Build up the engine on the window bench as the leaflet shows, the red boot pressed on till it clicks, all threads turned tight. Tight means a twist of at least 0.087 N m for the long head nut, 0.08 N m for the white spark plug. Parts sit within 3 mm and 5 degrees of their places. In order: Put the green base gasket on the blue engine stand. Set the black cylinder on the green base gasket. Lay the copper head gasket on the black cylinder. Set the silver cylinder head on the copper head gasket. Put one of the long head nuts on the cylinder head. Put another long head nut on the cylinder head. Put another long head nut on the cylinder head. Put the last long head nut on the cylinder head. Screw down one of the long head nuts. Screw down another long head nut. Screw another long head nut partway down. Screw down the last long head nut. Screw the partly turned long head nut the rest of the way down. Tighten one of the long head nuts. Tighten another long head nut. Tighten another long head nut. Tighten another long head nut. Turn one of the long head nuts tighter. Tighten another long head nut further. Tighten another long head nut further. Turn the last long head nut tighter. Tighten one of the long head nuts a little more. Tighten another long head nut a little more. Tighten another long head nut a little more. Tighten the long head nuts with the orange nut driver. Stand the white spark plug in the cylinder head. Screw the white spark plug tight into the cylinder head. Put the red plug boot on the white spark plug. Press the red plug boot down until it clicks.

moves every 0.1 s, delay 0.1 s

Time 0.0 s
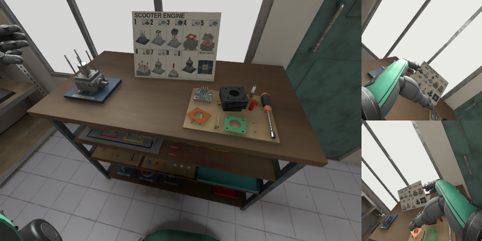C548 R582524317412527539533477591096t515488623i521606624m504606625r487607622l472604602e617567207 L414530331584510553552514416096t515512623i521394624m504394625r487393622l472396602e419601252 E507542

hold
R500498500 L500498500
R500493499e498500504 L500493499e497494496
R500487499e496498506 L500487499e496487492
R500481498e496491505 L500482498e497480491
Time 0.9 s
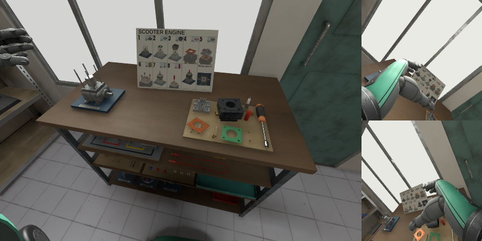C545 R583522320412527539533476591096t515488623i521606624m504606625r487607622l472604602e616573215 L414529335584509553551515416096t515512623i521394624m504394625r487393622l472396602e417602253 E507542

R500480500e498482501 L500480500e498478495
R500480500e498482501 L500480500e499479496
R500480500e498481501 L500481500e500479496
R500480501e498481500 L500481500e500478496
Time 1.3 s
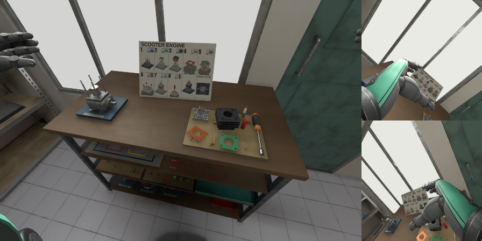C544 R583523323412527539533476591096t515488623i521606624m504606625r487607622l472604602e616574219 L415529338584509553551515416096t515512623i521394624m504394625r487393622l472396602e415602255 E507542

R500480501e498480500 L500480500e499478496
R500479500e498480501 L500479501e498477497
R500480500e498481501 L500479501e498478497
R500480500e498481501 L500480500499500500500e499478497
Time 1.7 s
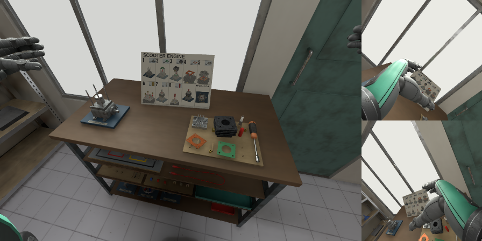C543 R583524326412527539533476591096t515488623i521606624m504606625r487607622l472604602e616576221 L415530340584509553551515416096t515512623i521394624m504394625r487393622l472396602e415602255 E507542

R500481501e498481500 L500481500e500478496
R501480501e498480501 L500480500e499478496
R501480500e498481501 L500480501e499479496
R500480500e498482502 L500480501e498479496
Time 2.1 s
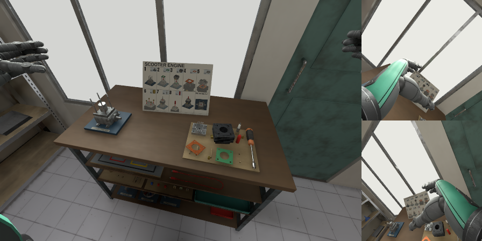C542 R584525328412527539533476591096t515488623i521606624m504606625r487607622l472604602e615577224 L415531342584510553551515415096t515512623i521394624m504394625r487393622l472396602e415602256 E507542

R500481501e498482502 L500481500e498479496
R500484501e497484501 L500484500e500481494
R500488500e495488500 L500488500e502483493
Re496495501 L500494500e501490495
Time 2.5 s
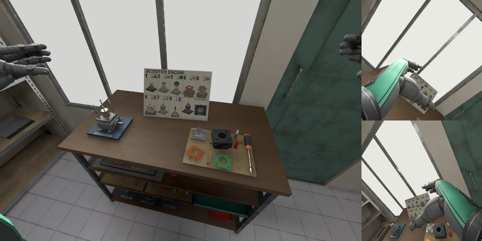C541 R584526329412527539533476591096t515488623i521606624m504606625r487607622l472604602e615578225 L415532343584510553551515415096t515512623i521394624m504394625r487393622l472396602e414602255 E507542

hold
hold
R500498500
hold
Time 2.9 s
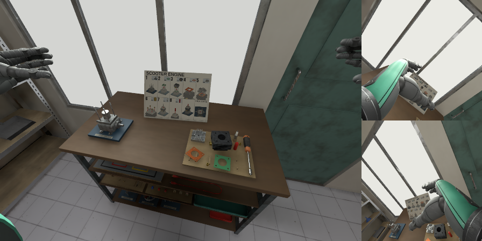C541 R584528329412527539533476591096t515488623i521606624m504606625r487607622l472604602e613579225 L415534343584510553551514415096t515512623i521394624m504394625r487393622l472396602e415602253 E507542

hold
B503503505
B509511518
B517522534
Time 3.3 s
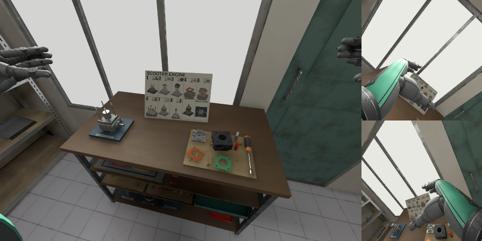C541 R584527329412527539533476591096t515488623i521606624m504606625r487607622l472604602e613579225 L415533343584510553551515415096t515512623i521394624m504394625r487393622l472396602e414602254 E507542

R494499506499500500500 B525532549
B531540560
B533544566
B533544566
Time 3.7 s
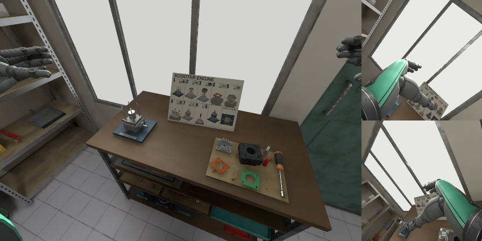C541 R584527329412527539533477591096t515488623i521606624m504606625r487607622l472604602e615579220 L415533343584510553551515415096t515512623i521394624m504394625r487393622l472396602e417602253 E508542

B530541562
B526535553
B519526540
B512514524
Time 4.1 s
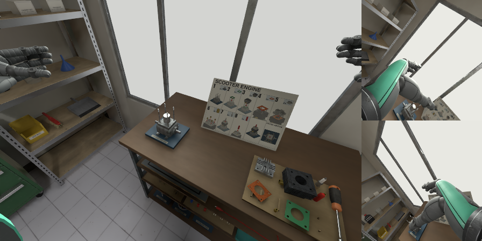C542 R584527329412527539533477592096t515488623i521606624m504606625r487607622l472604602e616578221 L415534343584510553551514415096t515512623i521394624m504394625r487393622l472396602e417602252 E508542

R505500496 B505505511
B507504510
B514508520
B524513533
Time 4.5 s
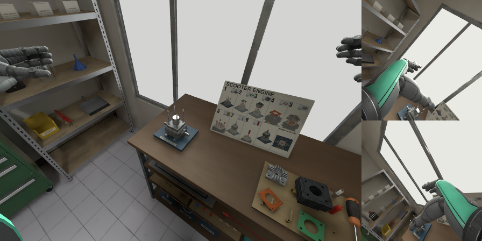C541 R584527329412526539533476591096t515488623i521606624m504606625r487607622l472604602e613579225 L415533343584510553551515415096t515512623i521394624m504394625r487393622l472396602e414602255 E507542

B531518544
B537523551
B539525556
B539524557
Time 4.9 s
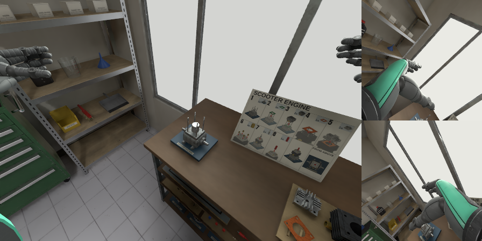C541 R584527329412527539533477591096t515488623i521606624m504606625r487607622l472604602e614579220 L415534343584510553551514415096t515512623i521394624m504394625r487393622l472396602e416602252 E507542

B537523555
B534521550
B529518543
B523513533
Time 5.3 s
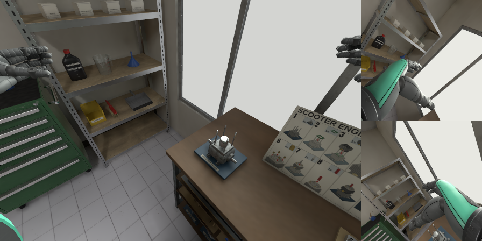C541 R584527329412527539533477591096t515488623i521606624m504606625r487607622l472604602e614578222 L415533343584510553551514415096t515512623i521394624m504394625r487393622l472396602e416602253 E508542

B515508521
B507504509
hold
hold
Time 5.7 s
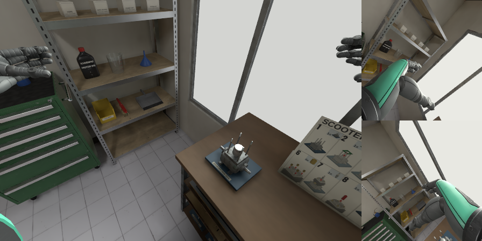C542 R584527329412527539533477592096t515488623i521606624m504606625r487607622l472604602e614578224 L415534343584510553551514415096t515512623i521394624m504394625r487393622l472396602e415602252 E507542

L501498497
hold
hold
hold
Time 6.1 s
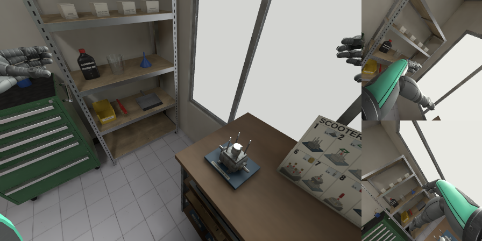C541 R584527329412527539533477591096t515488623i521606624m504606625r487607622l472604602e614579226 L415533343584510553551515415096t515512623i521394624m504394625r487393622l472396602e414602254 E508542

hold
hold
hold
E498500
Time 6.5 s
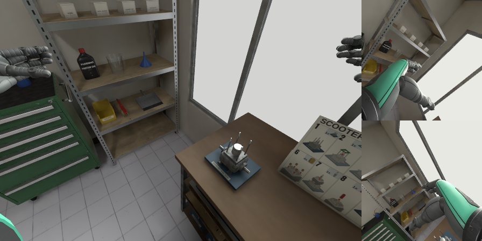C541 R584527329412527539533477591096t515488623i521606624m504606625r487607622l472604602e614579225 L415533343584510553551515415096t515512623i521394624m504394625r487393622l472396602e415602254 E507542

E484502
E457504
E423507
E391510
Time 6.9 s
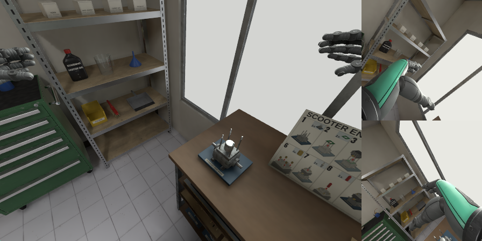C542 R574527337408527530524477594096t515488623i521606624m504606625r487607622l472604602e614578237 L405533334579510561559514421096t515512623i521394624m504394625r487393622l472396602e413601245 E502542

E369513
E358514
E360514
E376512
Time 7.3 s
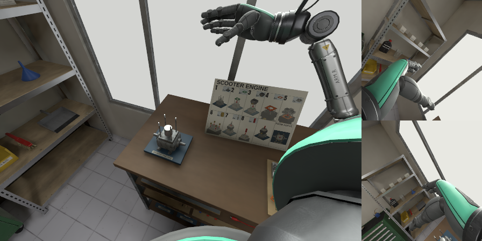C545 R507526361406527477471477593096t515488623i521606624m504606625r487607622l472604602e594577297 L365532270535510593592515464096t515512623i521394624m504394625r487393622l472396602e418601199 E470545

E403509
E439506
hold
hold
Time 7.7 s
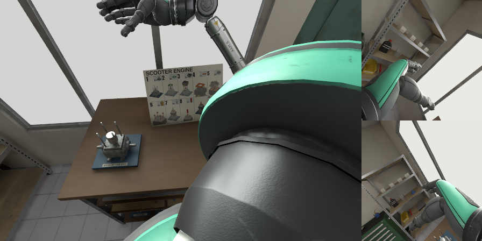C547 R456525354423527442437477574096t515488623i521606624m504606625r487607622l472604602e561577329 L361532215496510599599515503096t515512623i521394624m504394625r487393622l472396602e438600170 E447547

hold
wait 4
R500500500499500500500
R500498499497500501500
R500497497493499503500
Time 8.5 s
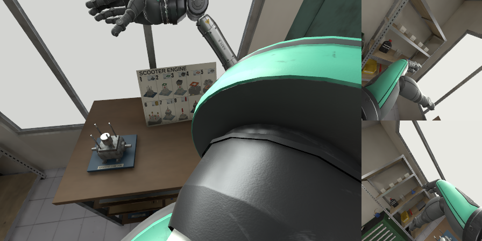C547 R453525353424527441435477573096t515488623i521606624m504606625r487607622l472604602e558577331 L361531212493510599599515505096t515512623i521394624m504394625r487393622l472396602e440600169 E446548

R500495496488498504500e502502497
R500493496483498506500e505501496
R501490496478498507500e505503494
R503489497473497508500e504506493
